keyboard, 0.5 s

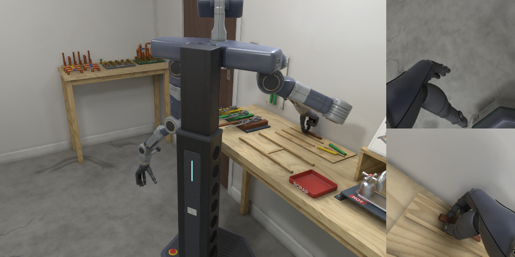R 597 739 1628, 0 100 0, 88 1 48, 4, tips 15 33 125, 16 59 125, 6 44 67, -10 40 59, -21 40 54. L -257 1116 1695, 36 88 -32, 66 -48 -57, 96, tips 15 12 123, 21 -106 124, 4 -106 125, -13 -107 122, -28 -104 102. Base. Camera 1612, 0 41 91, 100 0 0

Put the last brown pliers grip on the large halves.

R> a38 r63 s3 q3 x4 middle 0 0 -3 ring 0 1 -1 little 0 1 -1
